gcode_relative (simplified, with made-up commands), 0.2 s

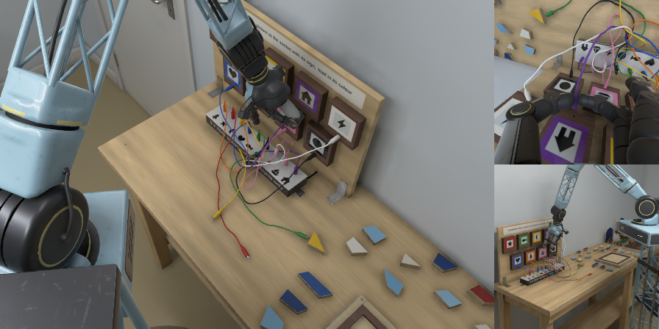R 510 -472 245, -4 -43 -90, 76 58 -31, 3, tips 0 -15 159, 30 95 176, 0 11 162, -30 95 176. Base. Camera -302 -284 1156, 60 -6 -80, -10 -99 0

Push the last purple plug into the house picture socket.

G91 G1 X3.5 Y-4.6 Z-0.7 A0.0 B-0.1 C0.3 S0.0
M100 (thumb) 0.0 -1.0 1.0
M100 (index) 0.0 -1.5 0.5
M100 (middle) 0.0 1.5 1.5
M100 (ring) 0.0 -1.7 0.5
